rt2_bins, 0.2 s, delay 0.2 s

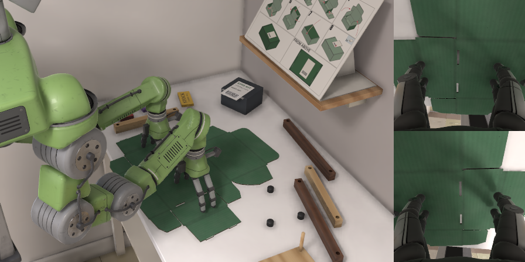R 477 -74 26, 0 0 -100, -3 -100 0, 126, tips 18 -74 147, 18 73 146, -18 73 146, -18 -73 146. L 484 143 26, 0 0 -100, -3 -100 0, 126, tips 18 74 147, 18 -74 147, -18 -74 147, -18 74 147. Base. Camera -194 -1049 1125, 46 66 -59, 82 -57 0

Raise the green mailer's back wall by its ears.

0 128 128 120 128 128 128 0 128 128 128 128 128 128 128 128 128 128 128 128 128 128 119 128 128 128 0 128 128 128 128 128 128 128 128 128 128 128 128 128 128 128
